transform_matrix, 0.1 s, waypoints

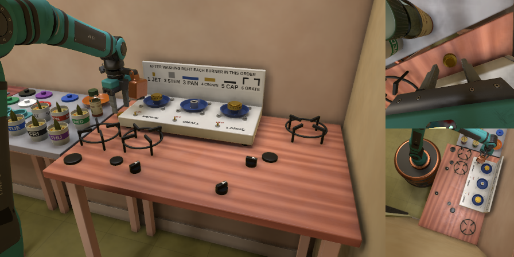R 684 327 43, 0 0 -100, 98 18 0, 56. Camera 45 -569 522, 67 56 -48, 63 -77 -2
matrix: -0.177 0.984 -0.004 0.684 0.984 0.177 -0.002 0.327 -0.001 -0.005 -1.000 0.043; gripper: 0.056

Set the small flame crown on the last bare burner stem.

matrix: -0.177 0.984 -0.004 0.684 0.984 0.177 -0.002 0.327 -0.001 -0.005 -1.000 0.037; gripper: 0.051
